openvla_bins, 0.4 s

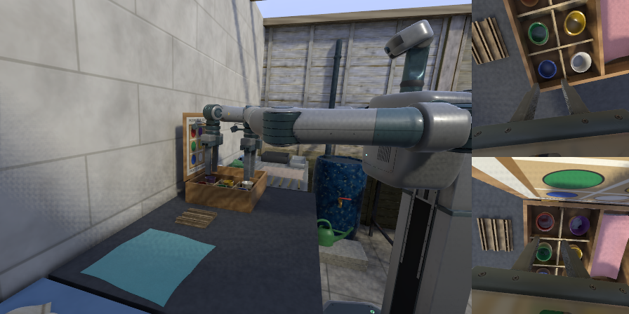R -111 61 1068, -5 98 19, 38 -16 91, 50. L 56 81 1002, -4 98 19, 38 -16 91, 50. Base. Camera 409, 4 -98 -19

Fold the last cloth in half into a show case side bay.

128 128 128 128 128 128 100 128 128 128 128 128 128 100 159 224 127
